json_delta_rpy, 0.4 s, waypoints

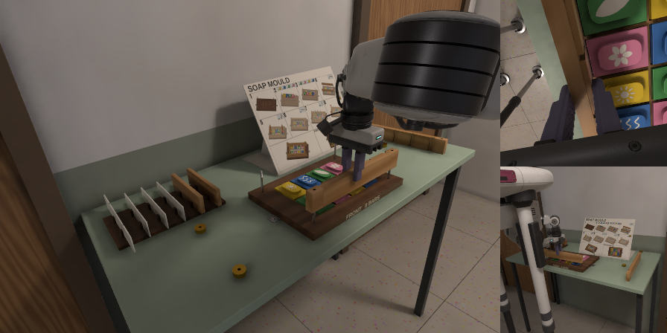R 540 86 99, 0 0 -100, 100 -2 0, 19. Base. Camera 169 652 445, 73 -53 -44, -61 -79 -7

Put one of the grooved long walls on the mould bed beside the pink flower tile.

{"arm": {"position": {"x": 0.9, "y": 0.3, "z": -10.7}, "rotation": {"roll": 0.0, "pitch": 0.0, "yaw": -0.2}, "grip": 0.07}, "base": {"forward": 0.3, "left": -0.1, "turn_left": 0.0}}
